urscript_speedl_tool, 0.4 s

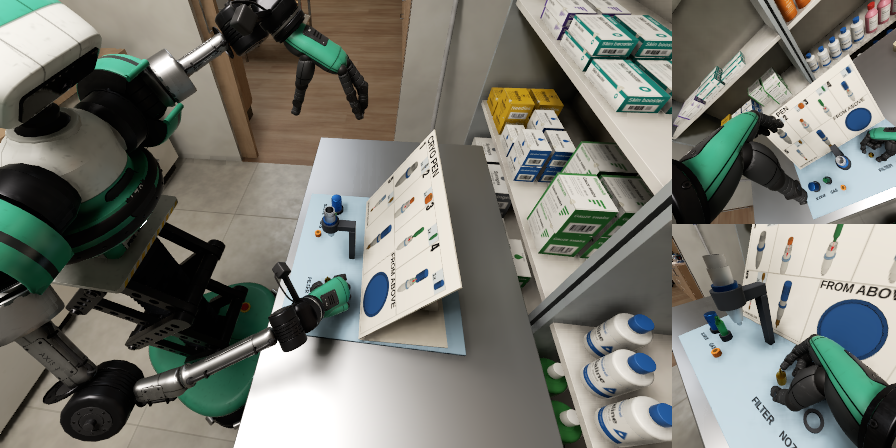R -43 680 384, -16 75 64, 95 -6 32, 17, tips 15 24 125, 15 69 126, 7 44 74, -10 41 65, -21 40 59. L -26 301 523, 0 100 0, -99 0 13, 96, tips 15 12 123, 21 -106 124, 4 -106 125, -13 -107 122, -28 -104 102. Base. Camera 704, -3 77 64, 100 3 0

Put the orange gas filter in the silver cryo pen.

speedl(in_tool([0.003, -0.001, -0.042, 0.00, 0.00, 0.00]), a=5) # right
rq_move(209) # right
set_thumb([0.000, 0.000, 0.000]) # right
set_index([0.000, 0.000, 0.000]) # right
set_middle([0.000, 0.000, 0.000]) # right
set_ring([0.000, -0.003, 0.002]) # right
set_little([0.000, 0.000, 0.000]) # right
speedl(in_tool([0.000, 0.000, 0.000, 0.00, 0.00, 0.00]), a=5) # left
rq_move(0) # left
set_thumb([0.000, 0.000, 0.000]) # left
set_index([0.000, 0.000, 0.000]) # left
set_middle([0.000, 0.000, 0.000]) # left
set_ring([0.000, 0.000, 0.000]) # left
set_little([0.000, 0.000, 0.000]) # left
set_base([0.000, 0.000, 0.000])
